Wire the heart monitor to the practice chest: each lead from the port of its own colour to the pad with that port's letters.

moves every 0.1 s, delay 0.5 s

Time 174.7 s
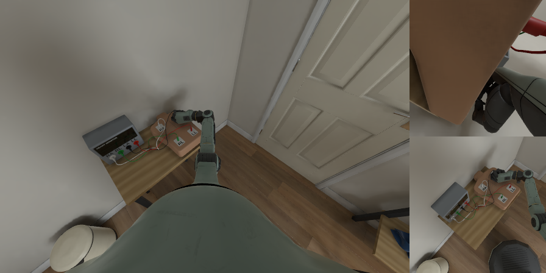C554 R451671425448528581415497447000t519544628i525568632m508554575r486552567e503638312

R506494491t502498500i500502500m500499505r500498505
R505484495m500499507r500497507
R504474500499501500500t502498501i500501500m500501508r500497508
R510469500497503497500t501495501i499504500m500500507r500499507
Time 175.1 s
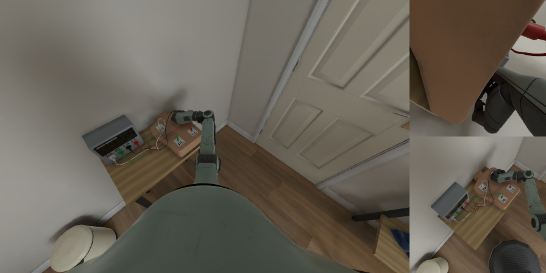C554 R452671424448528581415497447000t519543628i524571631m508554575r486552567e503639311

R517470496495505495500t501492501i499508500m500500507r500500506
R522470492494507494500t501490500i499510500
R530473486493508493500t501491501i499509500
R537475481493509492500t500494500
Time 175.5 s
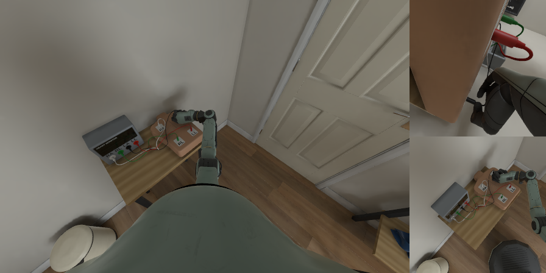C554 R454666422449528581415497447004t521540628i524573631m508553581r486549572e504642308

R540478478493508493500m500500501
R538481477494507494500
R532485480495505495500
R524489485496504496500
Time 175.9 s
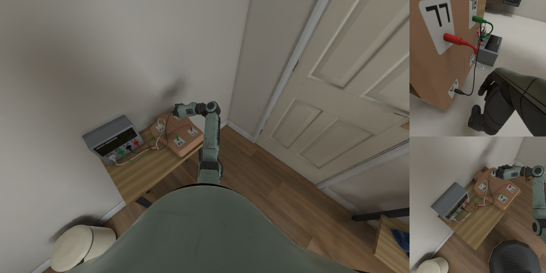C554 R463653419459539582411501455018t522531629i523583631m508553589r486549579e505644305

R515493490497502498500
R508497494498501499500
R503498498
hold
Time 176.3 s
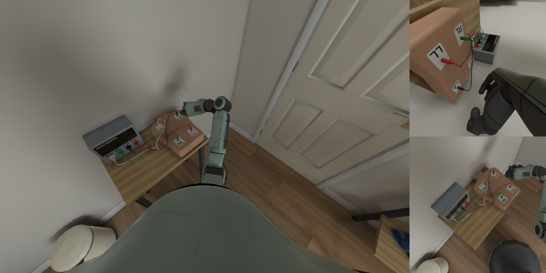C554 R480644409473550582406506466024t522527629i522586631m508553590r486549579e509647300

hold
hold
hold
hold
